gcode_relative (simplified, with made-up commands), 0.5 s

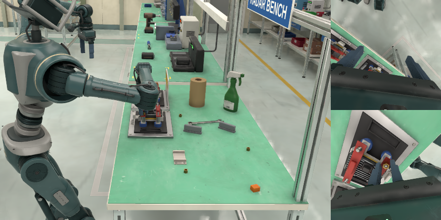R 462 -93 946, 1 0 -100, -96 -27 -1, 23. L 328 256 1162, 0 0 -100, 0 100 0, 110. Base. Camera -307 -1458 1619, 50 77 -39, 84 -54 3

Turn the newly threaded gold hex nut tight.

T1 G91 G1 X0.0 Y0.0 Z0.0 A-0.5 B0.5 C62.5 S23.3
